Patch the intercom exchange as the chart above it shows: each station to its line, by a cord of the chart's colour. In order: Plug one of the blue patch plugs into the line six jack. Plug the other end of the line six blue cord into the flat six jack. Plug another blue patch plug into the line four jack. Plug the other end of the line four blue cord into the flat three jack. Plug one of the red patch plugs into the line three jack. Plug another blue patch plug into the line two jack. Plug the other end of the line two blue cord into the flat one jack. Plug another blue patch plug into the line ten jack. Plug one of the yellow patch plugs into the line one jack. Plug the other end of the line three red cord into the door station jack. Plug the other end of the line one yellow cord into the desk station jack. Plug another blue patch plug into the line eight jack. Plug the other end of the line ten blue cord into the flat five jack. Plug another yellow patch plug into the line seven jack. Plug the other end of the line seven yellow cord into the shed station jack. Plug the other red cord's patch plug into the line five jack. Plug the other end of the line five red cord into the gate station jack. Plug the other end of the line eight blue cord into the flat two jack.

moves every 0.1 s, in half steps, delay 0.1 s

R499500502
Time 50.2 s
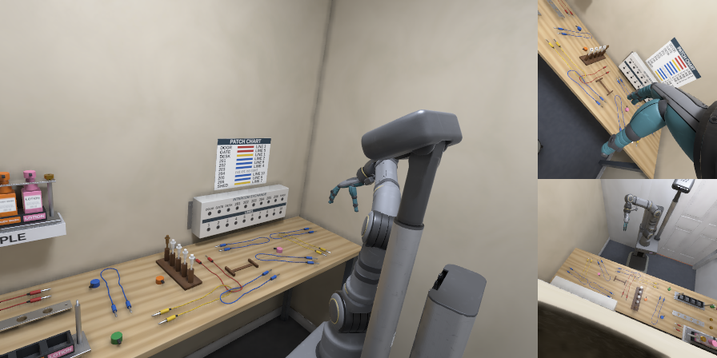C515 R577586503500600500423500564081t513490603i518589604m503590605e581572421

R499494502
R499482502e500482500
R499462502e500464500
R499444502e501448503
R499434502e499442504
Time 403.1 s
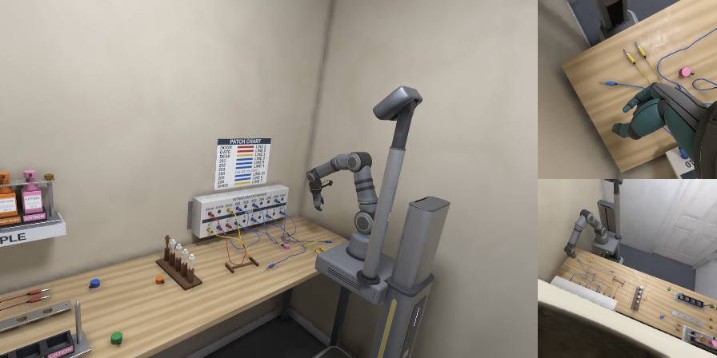C515 R591644655549557566484580442015t513520605i513558605m505536562e608560581

R508576480430472464500e457566586
R508580480427474470500e462576587
R511584480424476473500
R512590481423478477500
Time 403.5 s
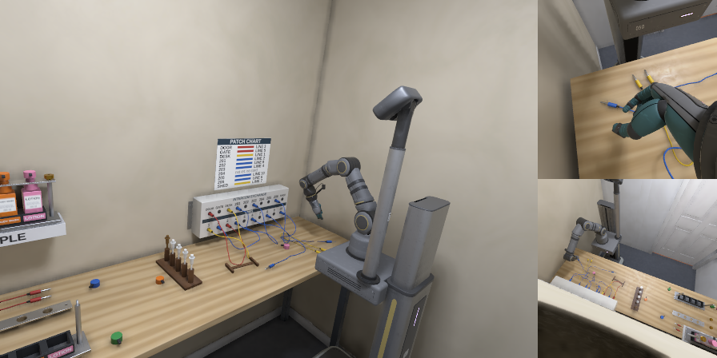C515 R592656651552570549508553416015t513520605i513558605m505536562e600569593

R515592484426482482500
R518592487430488489500
R521588492443494493500
R524580495455496496500
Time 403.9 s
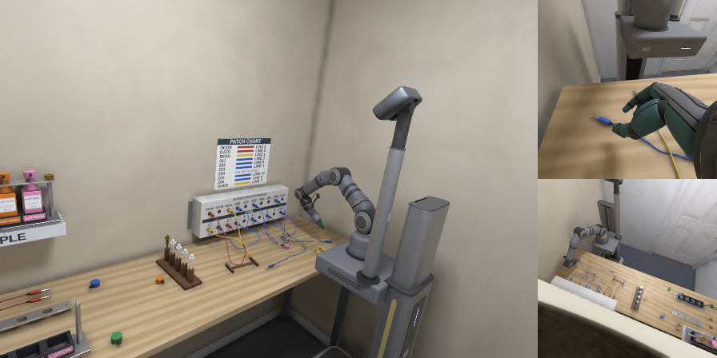C515 R594671648555580524520516403015t513520605i513558605m505536562e596585606

R523566499
R520550499
R513530501
hold
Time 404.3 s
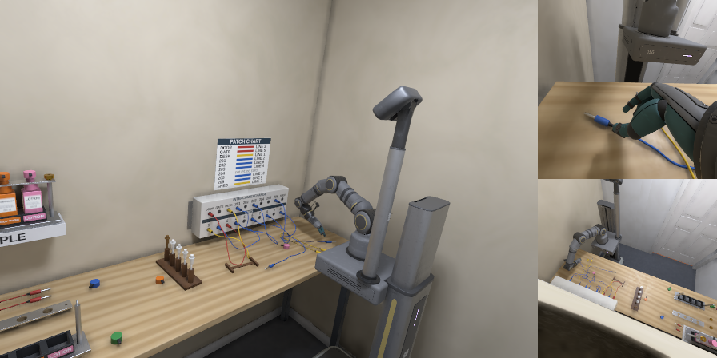C515 R598681647556582512521500402015t513520605i513558605m505536562e595597613

R504506501500500500500
R501502501
R501500501
hold
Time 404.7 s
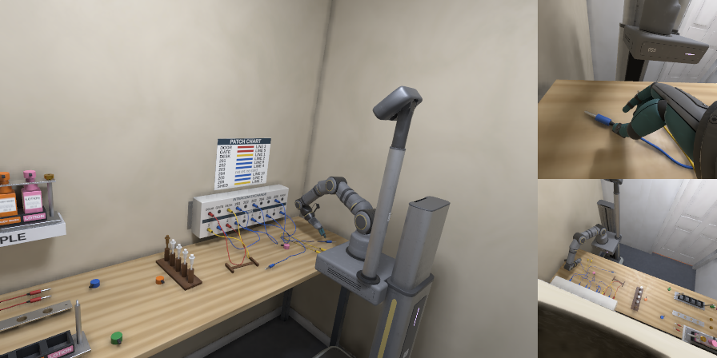C515 R598682647556582512521500402015t513520605i513558605m505536562e595599613

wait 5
R516508501
R530518503
R541532506
R545538507
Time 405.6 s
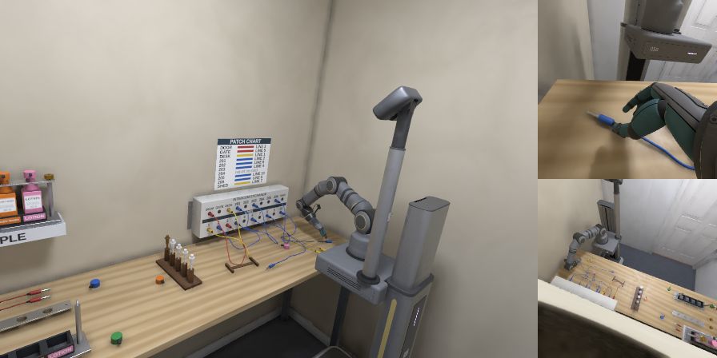C515 R601684648556582512521500402015t513520605i513558605m505536562e596599614

R538540506
R530536506
R520530505
R511522502
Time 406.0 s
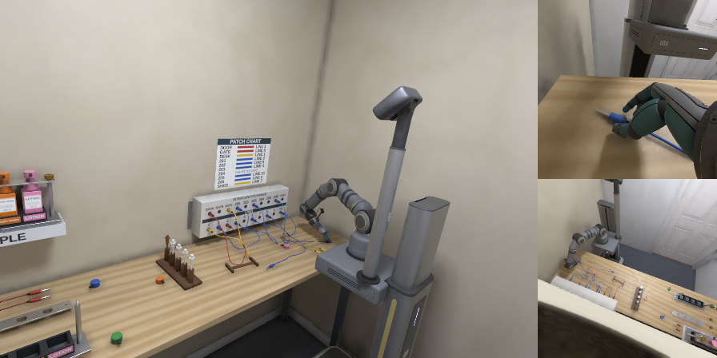C515 R606690649556582512521500402015t513520605i513558605m505536562e598601616

hold
hold
hold
R501504501t499503500i499498500
Rt499505500i499496500
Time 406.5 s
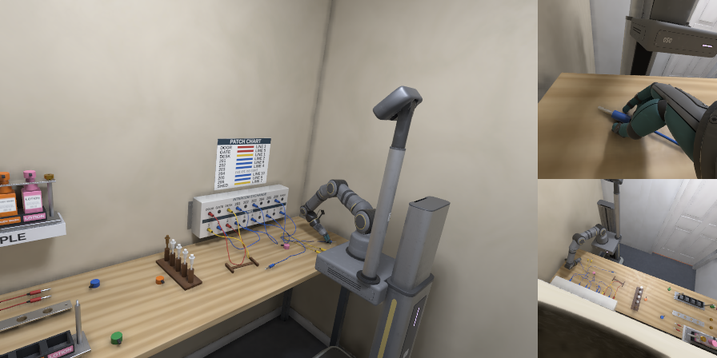C515 R607692649556582512521500402015t514520604i513558605m505536562e598603616

hold
Rt499505500i500494500
Rt499504500i500494500
Rt499505500i500493500
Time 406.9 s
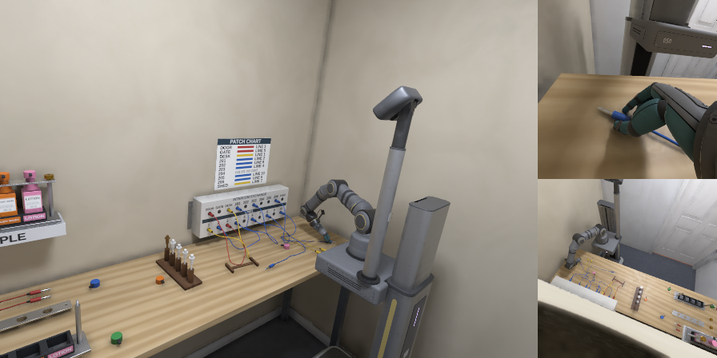C515 R607691649556582512521500402009t513525605i513556606m505536562e598603616

Rt500505500i501491499
Rt500505500i501490499
hold
Rt500506498i501491497
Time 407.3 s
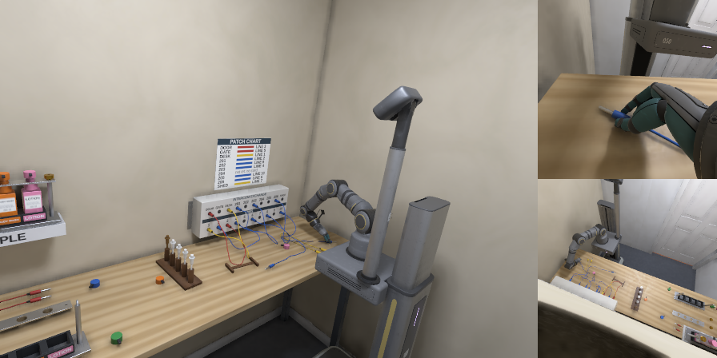C515 R607691649556582512521500402003t513529605i513552607m505536562e598603616

Rt500512495i502485494m500500498
Rt501517493i503481492m501500497
hold
Rt501516494m500500497
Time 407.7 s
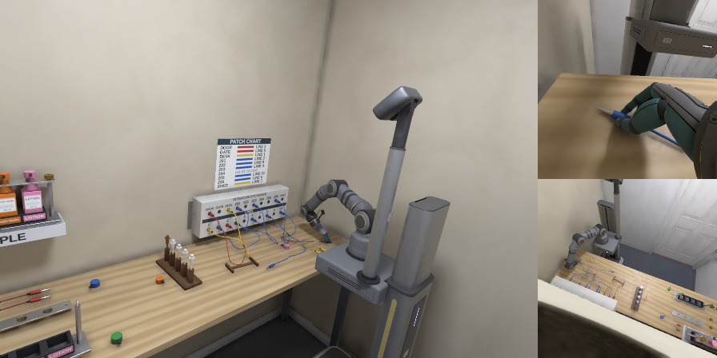C515 R607692649556582512521500402001t514530604i514550606m505537560e598603616

hold
hold
R501484501m500500497
R501462501501502501500
R502440507513512510500t501513495i501485494
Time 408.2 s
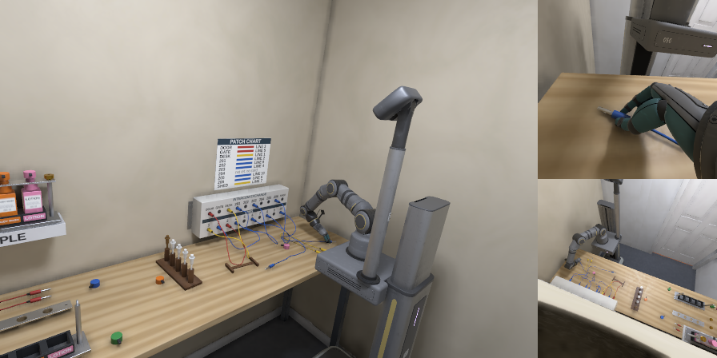C515 R607691649556582512521500402001t513530604i514550606m505537557e598603616

R500426511526524519500t501508497i500490496m500500498
R498422520539538526500t501507498i500492498
R498420526546546530500t501508498m500501499
R495426531549550532500m500501499
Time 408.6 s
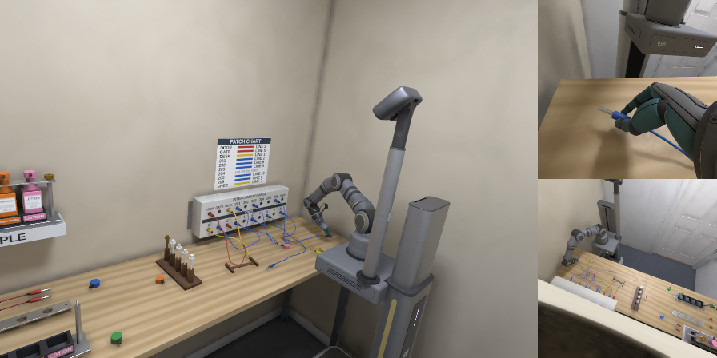C515 R607682651551584516511512401002t513528604i513550606m505537554e602592613

R495430534551554534500
R495436537551556534500
R496440540549558532500
R494444541546560533500
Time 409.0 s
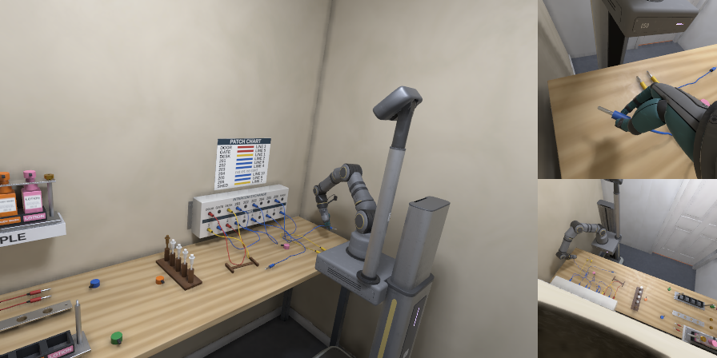C515 R606671656542587526480537409003t513529604i513551606m505538553e610578607

R491448541545560531500
R491450541543562533500
R491452541542562531500
R494452541541564533500
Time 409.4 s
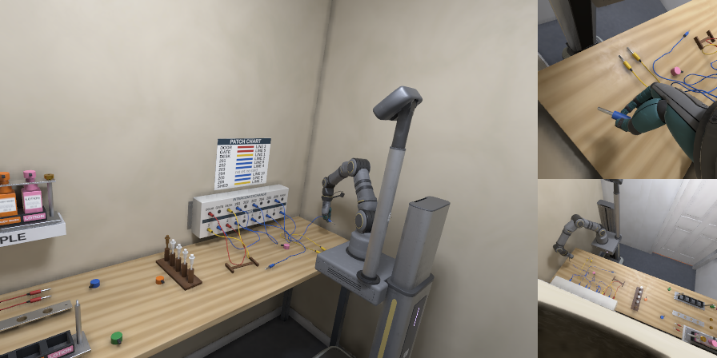C515 R605663662538586535447551432003t513529604i513551606m505538553e615570601

R494452541538566533500
R493452543536566534500
R491452541535566536500
R490452540534566534500
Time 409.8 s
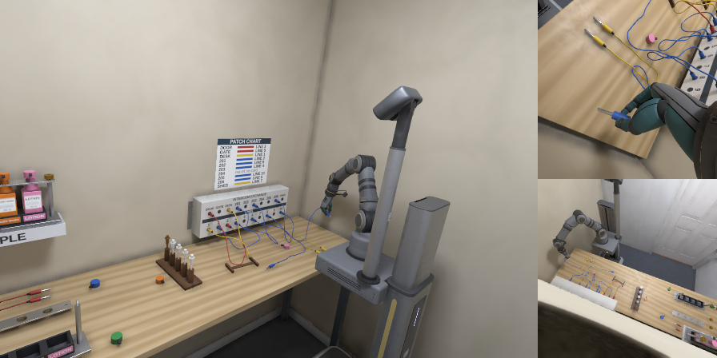C515 R604655669536584540420550467003t512529604i513551606m505538553e619565594

R486452539532566536500
R483450536531566537500
R478450532528566540500
R471448525527566542500
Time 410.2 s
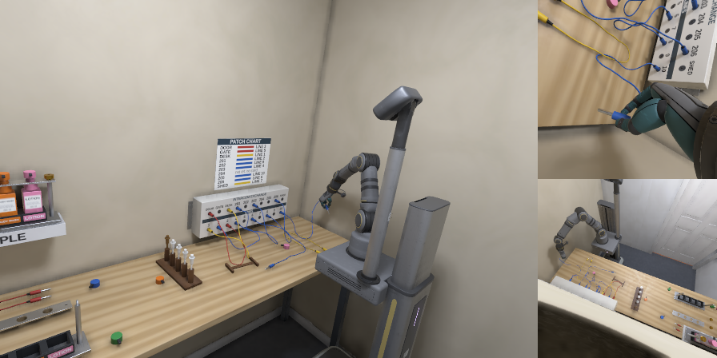C515 R602648675535584542407536506003t512529604i513551606m505538553e621561589

R465448517524564545500
R455450504521564547500
R449456493520562549500
R444462480516562550500
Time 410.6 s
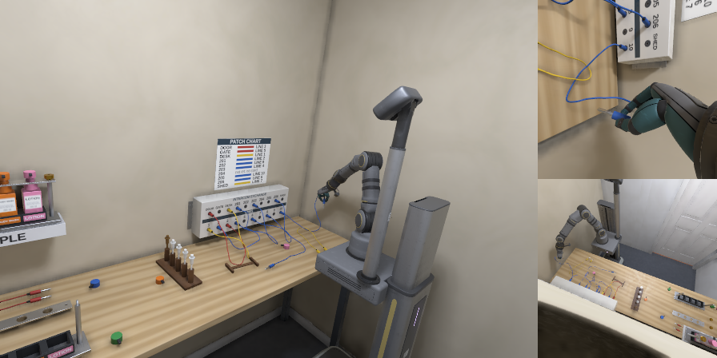C515 R597640678530586542410511542003t513529604i513551606m505538553e621558582

R444470469511562552500t502509497i501490496
R441476461507560554500t502510497i502489496
R439480454503560555500t502512496i502488495
R439484448502560557500t502514495i502486495
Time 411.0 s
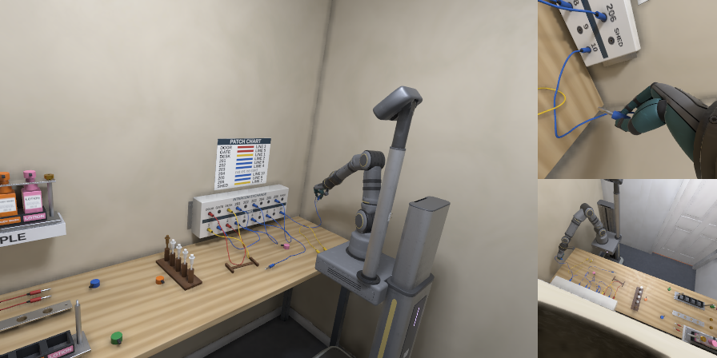C515 R587635674520590540430484569003t513529604i513550606m505538553e620556575

R440486447499560557500t502516494i502485494
R439488442497560555500t502517494i503484494
R437490441496558557500
R434490438493558557500
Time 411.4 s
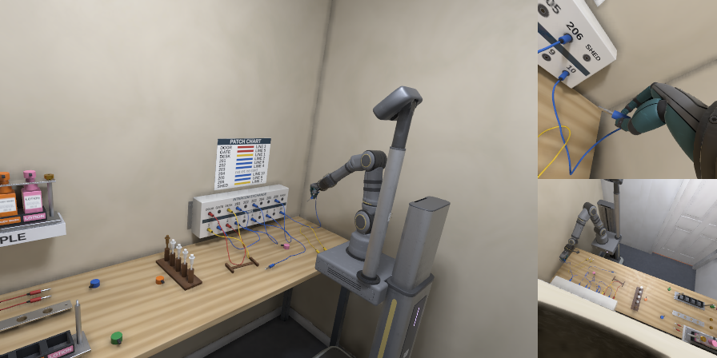C515 R577633666504593537462467587002t513529604i513550606m505538553e619555569

R432492438492556558500
R426496436489556558500
R420502436488558557500
R412510436485558554500
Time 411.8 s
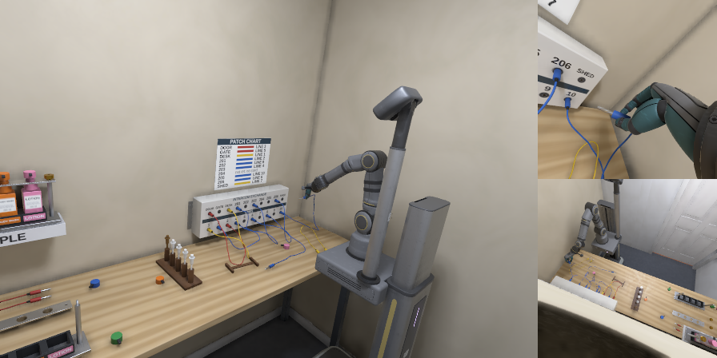C515 R566631656486593535501465594002t513530604i514550606m505538553e618554566

R403520439482560551500
R395536448480562547500e425522539
R390552462480564544500
R391562485481562540500
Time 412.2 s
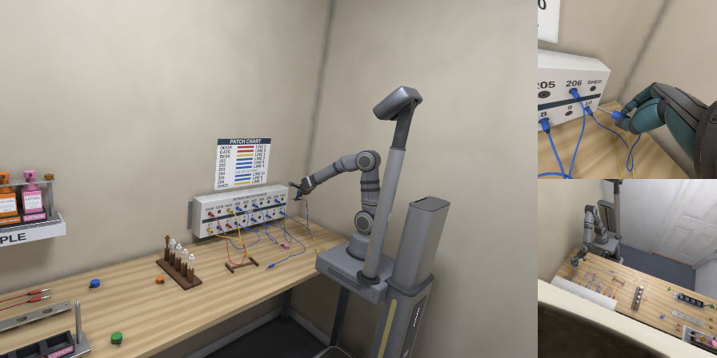C515 R551633647470589534540479589002t513530604i514550606m505538553e612556570

R396562509486558536500
R410554528489544526500
R428542539495528517500
R446530540497514509500
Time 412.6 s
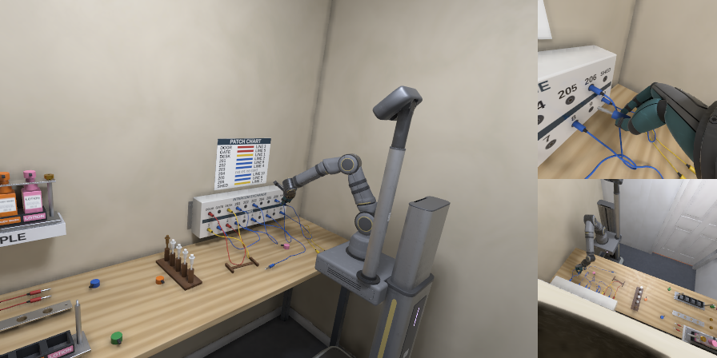C515 R535643647464586537568497573002t513530604i514550606m505538553e596564579

R464520535
R480512525
Rt503514495i502485495
Rt502509497i500490497m500500499
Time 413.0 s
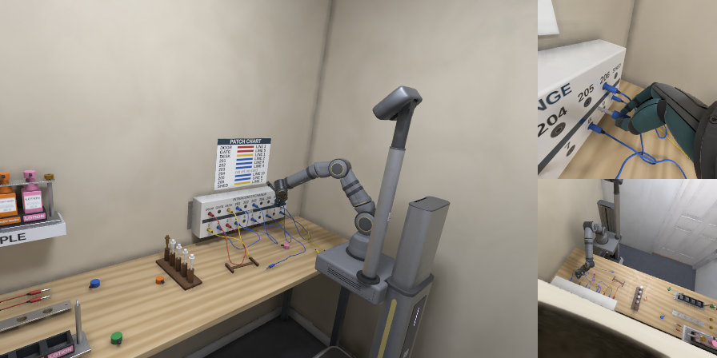C515 R527647652464585538573500569002t513530604i514550606m505538553e589571584

Rt502507498i500492498
Rm500500501
Rm500500501
Rt500507498i501491497
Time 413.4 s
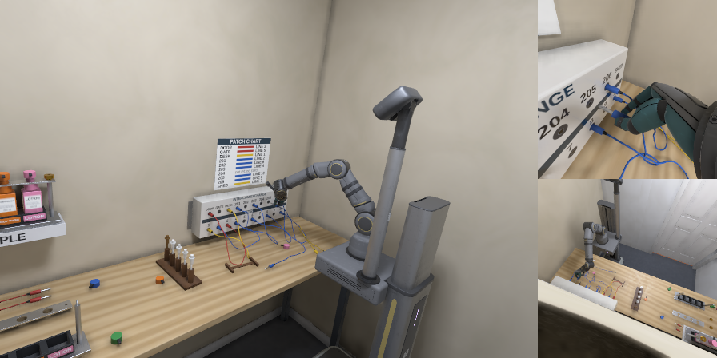C515 R527647653464585538573500569002t514529604i513551606m505538553e588571585

R499498501
R493496507501496501500
R485496513501492501500
R485496516501490501500
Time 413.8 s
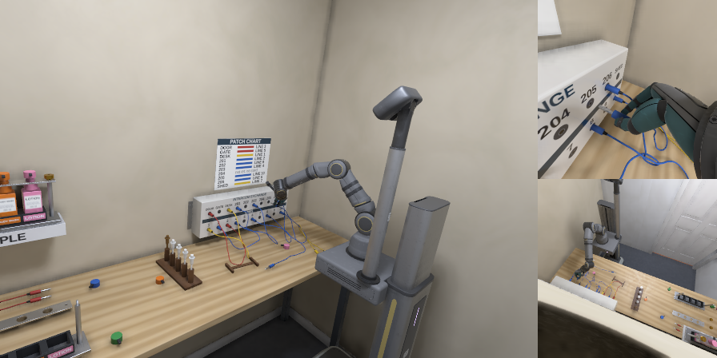C515 R527647653463585538572500569003t514529605i513551606m505538553e588571585

R485498516
R488498516
R486500515
R486498515
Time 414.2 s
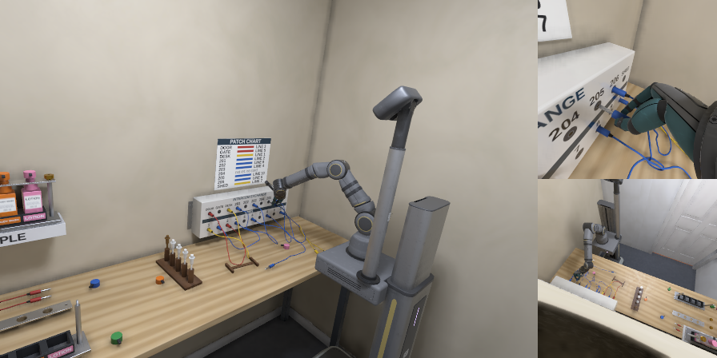C515 R524647655461584537569500572003t514529605i513551606m505538553e588572586

R489500512
R493498510501500501500
R495500509
R495498509
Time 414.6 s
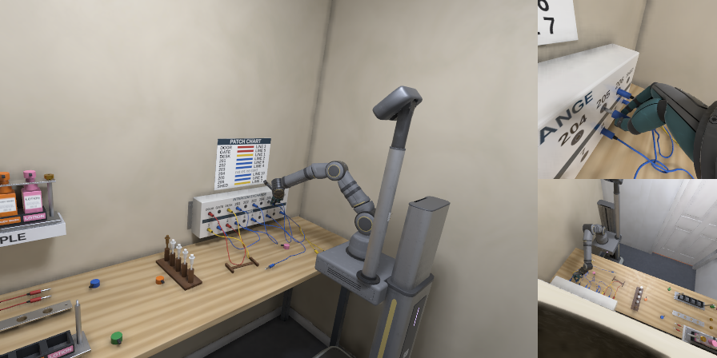C515 R522647657461584537569500572003t514529605i513551606m505538553e587574587

R493498507
R493498507t500510497i502490497
R493498507t501511496i502488496
R495500509t502513496i503486495
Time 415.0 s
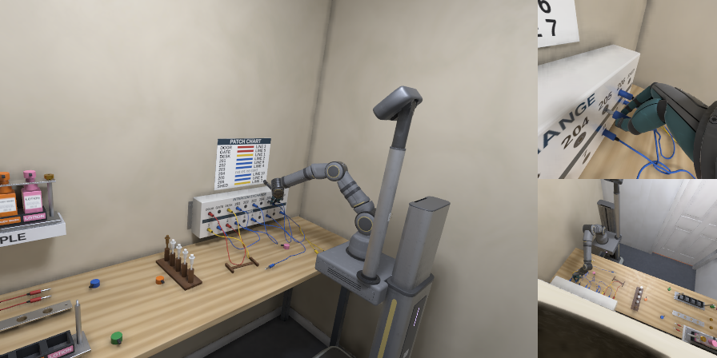C515 R521646658461584538569500572002t513529604i513551606m505538553e586575587

R493500510t503514495i503485494m500500499
Rt503515494i503483493
Rt502516494i502483493
hold
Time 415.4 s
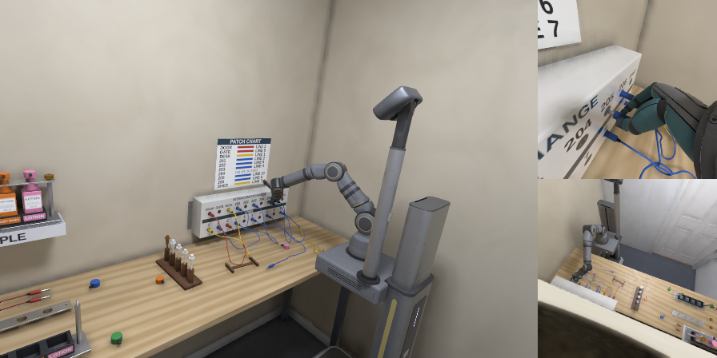C515 R521646659461584538570500572002t512530604i514550606m505538553e586576588

Rt503516494
hold
hold
R501500501
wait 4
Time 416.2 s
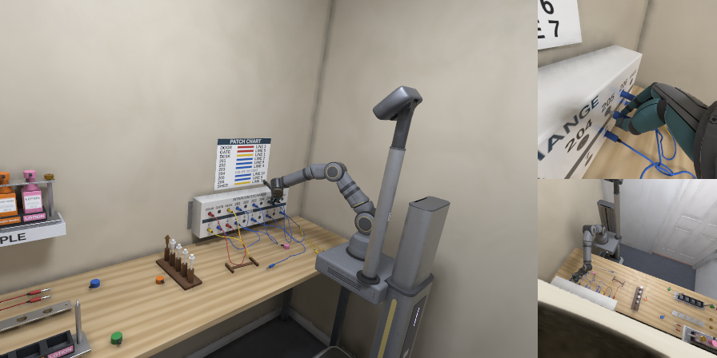C515 R521646659461584538569500572002t513530604i513550606m505538552e586576588

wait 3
Rt502512496i502488496
Rt501503499i501496499
R499498501t500499500i500501500
Rt500499500i500501500
Rt500498500i499502500
Rt500498500
Rt500494500i500506499m500500502
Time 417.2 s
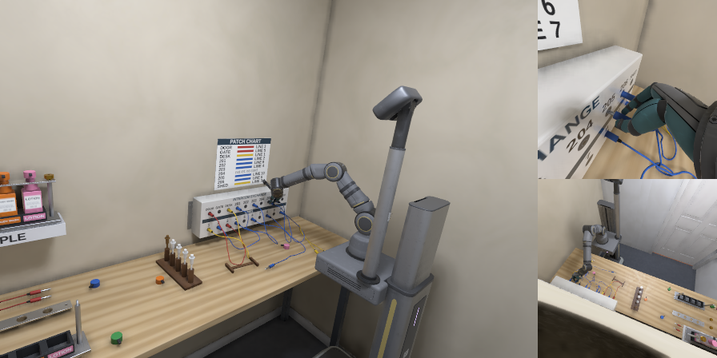C515 R520646659461584538569500572006t512527604i513553606m505538552e586576588

Rt500493500m500499504
Rm500499507
Ri500502500m500500505
R503500500501502501500m500500505
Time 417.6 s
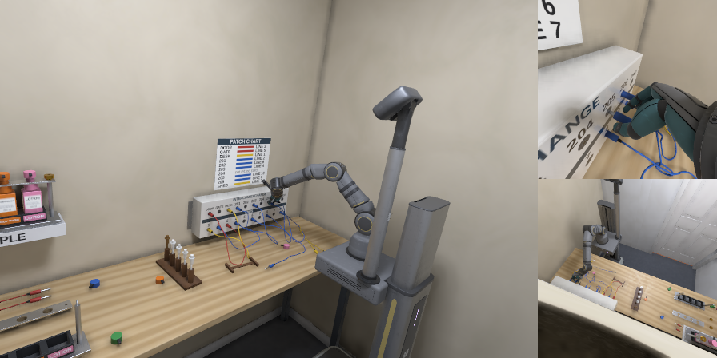C515 R520646659461584538569500572014t512521604i513558605m505536558e585576588

R511502491509504508500m500499503
R521506481517506516500m500500502
R528508474523506525500m500500501
R526508472525506526500
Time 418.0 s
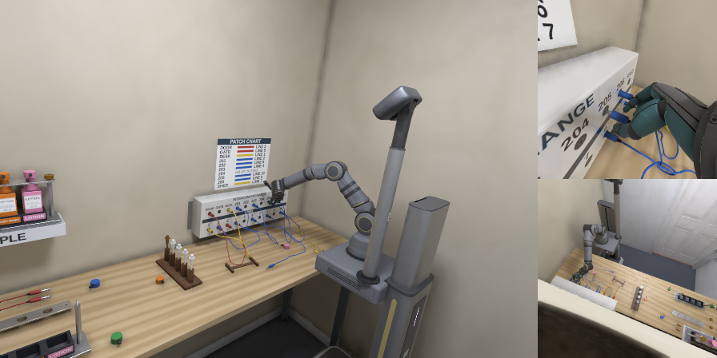C515 R522647657458580543571499571015t512520604i513559605m505536561e586574586

R518506481518506519500m500500501
R511504491
hold
R503500500
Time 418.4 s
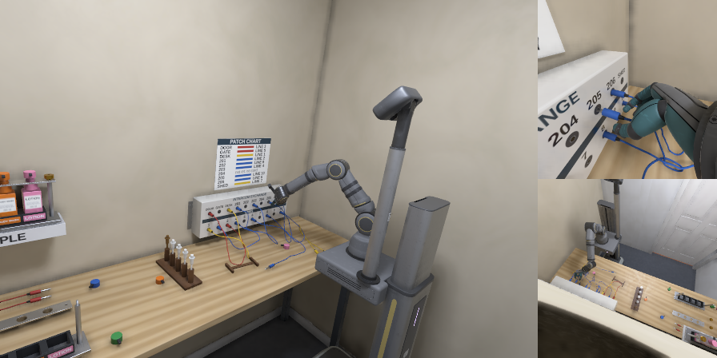C515 R524647655452571551573500569015t512520604i513559605m505536562e587571582

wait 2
Rt500503500i500497500
Rt500505500i500496500
Ri500496500
Rt500504500i500495500
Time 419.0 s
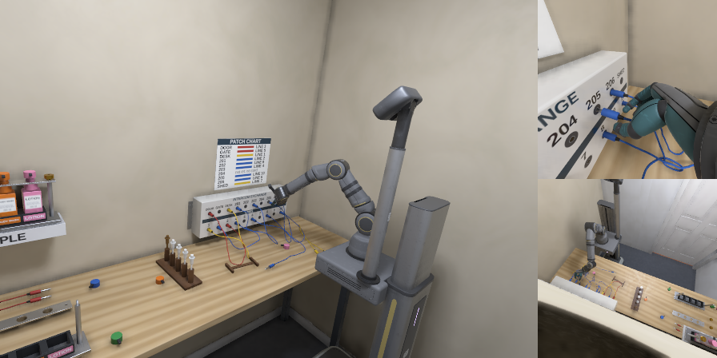C515 R525647655452571552573500568012t512522604i513557605m505536562e587571582

Rt500504500i500495500
Rt500504500i500495500
Rt500504500i500495500
Rt500504500i500495500
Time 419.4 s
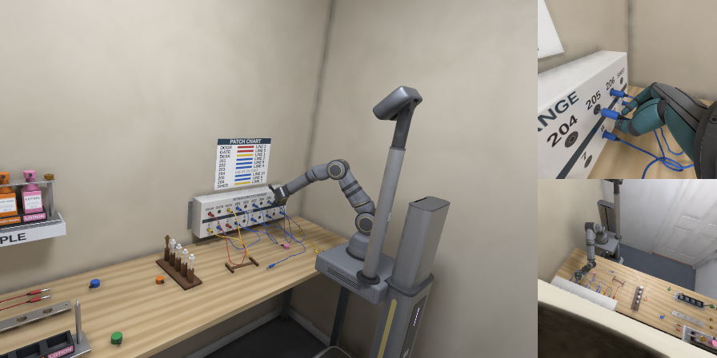C515 R525647655452571552573500568004t513527604i513551605m505536562e587571582

Rt500504500i501495500
Rt500504500i501494500
Rt500501499i500498499
Rt501507497i501491496m500500499
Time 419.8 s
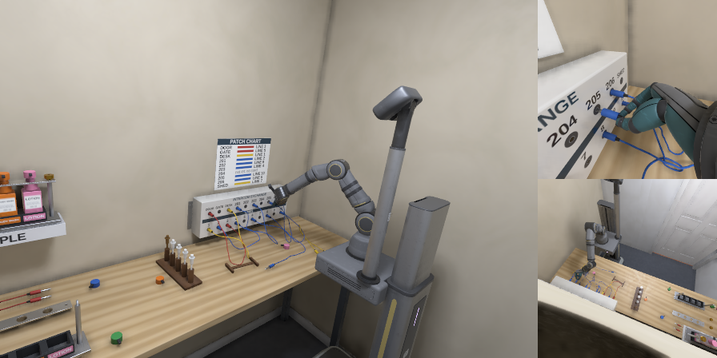C515 R525647655452571552573500568000t513531605i514547606m505536562e587571582

Rt502516494i503483493m500500497
Rt502519493i504480492
R500500503m500500497
R496500507m500500497
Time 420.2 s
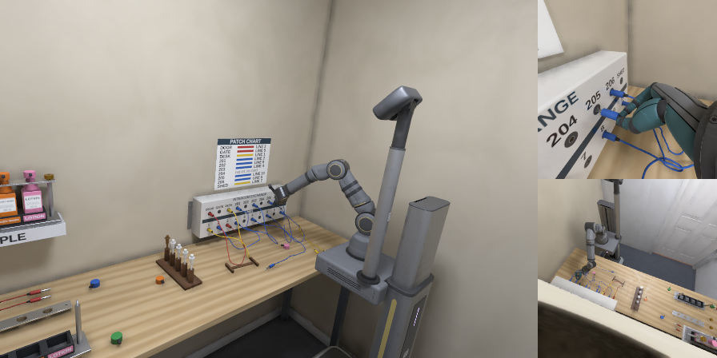C515 R525647655452571552573500568000t513532604i514545606m505536560e587571582

R490500513
R484500517m500500497
R479502522
R477502525
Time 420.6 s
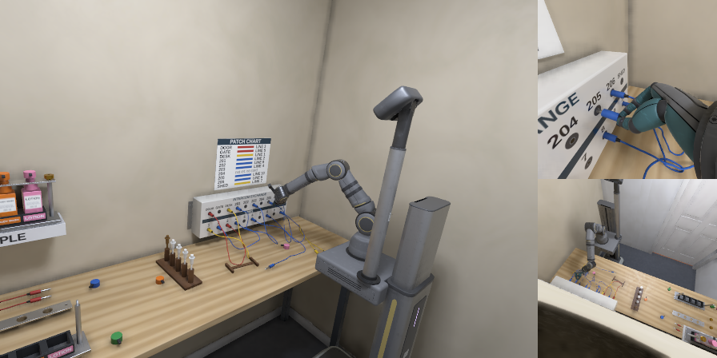C515 R524647655452571552573500568000t512532604i514545606m506536557e586572583

R477504525m500500498
R479502522
R484502517
Rm500501499
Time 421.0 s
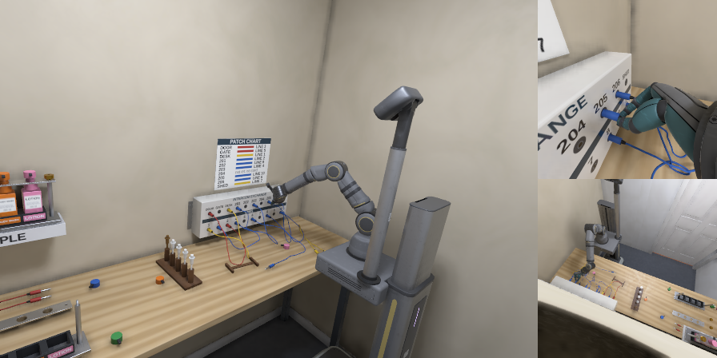C515 R522647657452571552573500568000t511532604i514545606m506536554e585574584

hold
hold
R488504513t504518493m500501499
R495504506t504515494i503485493m500500501
R503504497t503504498i501497497m500499504
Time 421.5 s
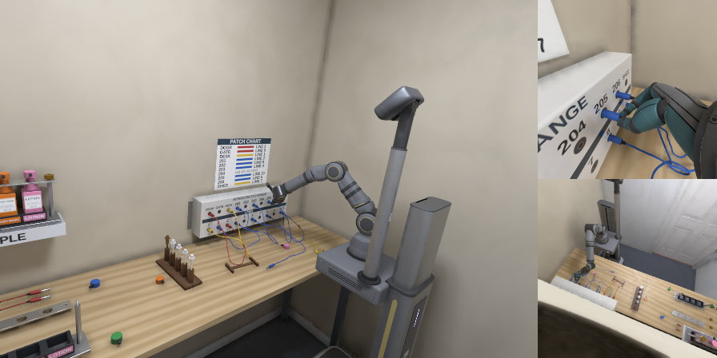C515 R522647658452571552573500568000t511532604i514545606m506538553e585574584

R504504496t502492500i499509499m500499507
R505502494t501488501i499513500m500500504
R511494491t501487501i499513500m500500502
R517484485500498500500t500493500i500507500m500500502
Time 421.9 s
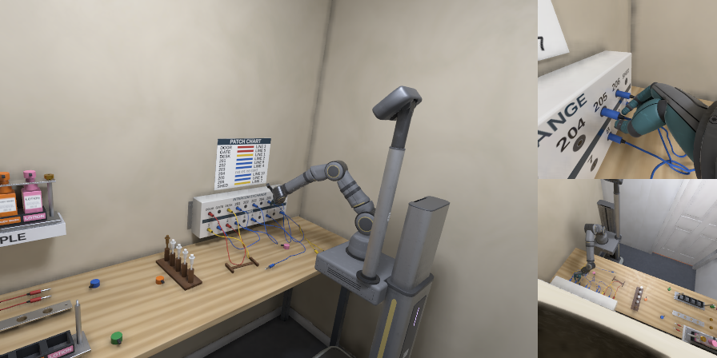C515 R522648657452571552573500568010t513524604i513555605m506537559e585573584

R526478478499494499500t500498500i500502500
R536476471496484496500
R549476466493470490500m500500502
R558478464490454488500i500499500
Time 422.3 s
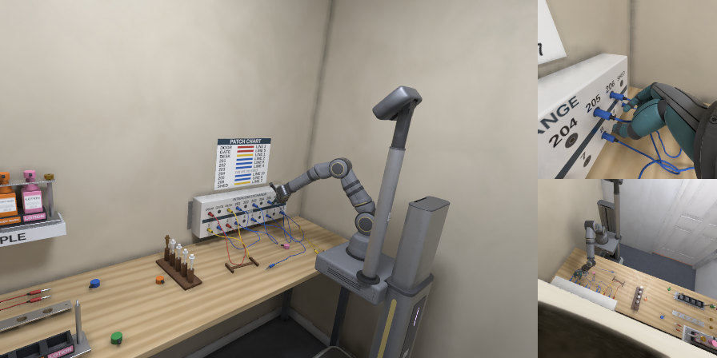C515 R526645653450572549570500572016t513520605i513559605m506537561e589569581

R567482464488440483500
R572488464487430482500
R575496467487426482500
R575502469487424482500
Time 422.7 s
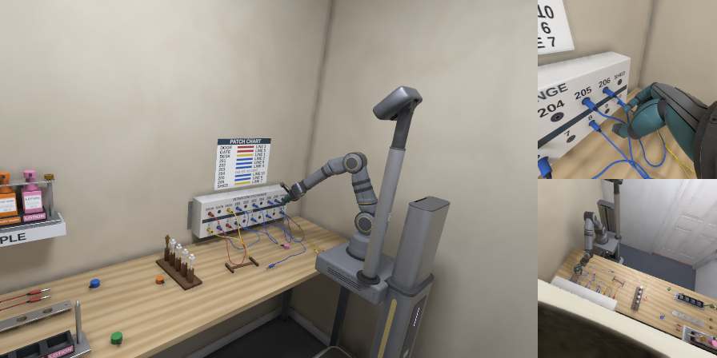C515 R536642647444578528544500590015t513520605i513559605m506537562e602560576

R569506477490428485500
R562508481491434486500
R556512484493440487500
R551514487494446486500e534496502
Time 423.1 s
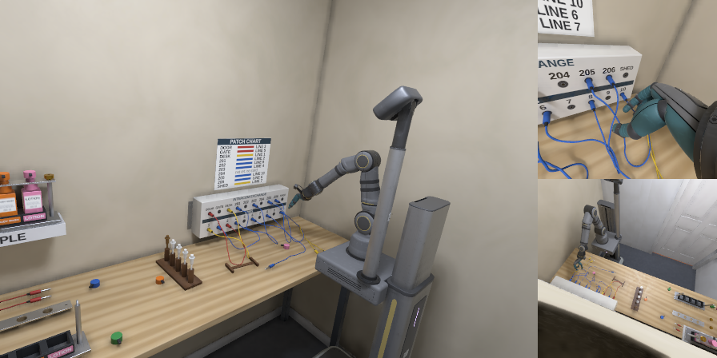C515 R546643642446584503508502600015t513520605i513559605m506537562e613556571

R546514489497448489500
R544514492495448490500
R545516490497440492500
R549522489497432489500
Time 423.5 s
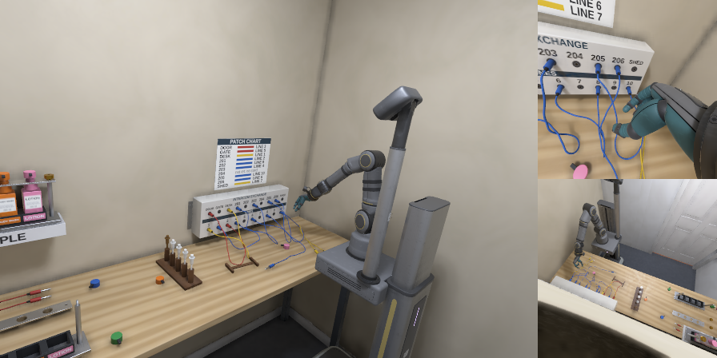C515 R554645640453587486480505598015t513520605i513559605m506537562e618555571

R553526487497426489500
R553530487497422489500
R552530486497422492500
R551532487497420492500
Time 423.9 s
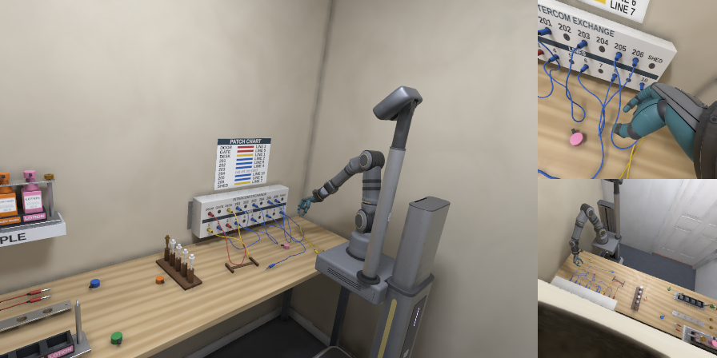C515 R562649637467589469444508583015t513520605i513559605m506537562e619556575

R549534486497420494500
R548536487497420494500
R545538487497420497500
R545538487496420499500
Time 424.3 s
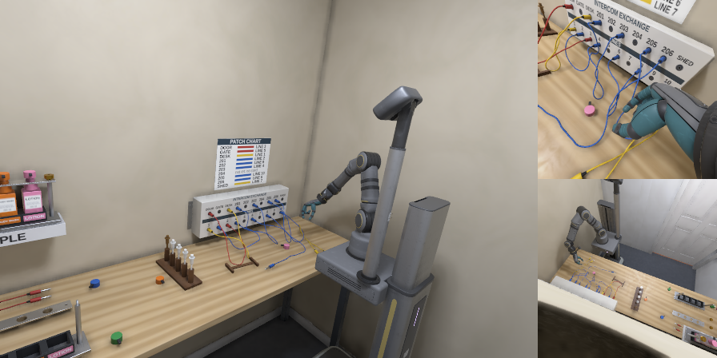C515 R570654634486590458415511552015t513520605i513559605m506537562e619559585

R543540486494420500500
R545542485494420500500
R545544485493420502500
R546546483490420505500
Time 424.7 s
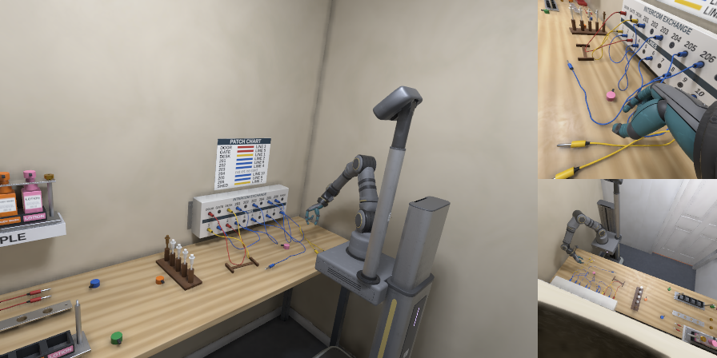C515 R577660632505589454401512512015t513520605i513559605m506537562e619565595

R546552483486422506500
R548556482483422506500
R547560479480428506500
R546562477478434506500
